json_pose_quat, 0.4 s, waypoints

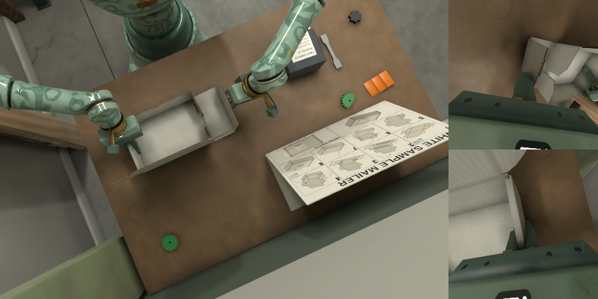R 521 -188 25, 52 4 -86, 8 -100 0, 10. L 492 142 62, 3 -42 -91, 7 -90 43, 0. Base. Camera 695 33 1051, -8 4 -100, 34 94 1
{"right": {"position": [0.521, -0.188, 0.025], "rotation": [0.010, -0.962, -0.038, -0.269], "gripper": 0.010}, "left": {"position": [0.492, 0.142, 0.062], "rotation": [0.218, 0.975, 0.036, 0.005], "gripper": 0.000}, "base": [0.000, 0.000, 0.000]}

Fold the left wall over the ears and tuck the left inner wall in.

{"right": {"position": [0.521, -0.187, 0.022], "rotation": [0.012, -0.961, -0.036, -0.275], "gripper": 0.009}, "left": {"position": [0.496, 0.084, 0.108], "rotation": [0.046, 0.998, 0.033, -0.003]}}
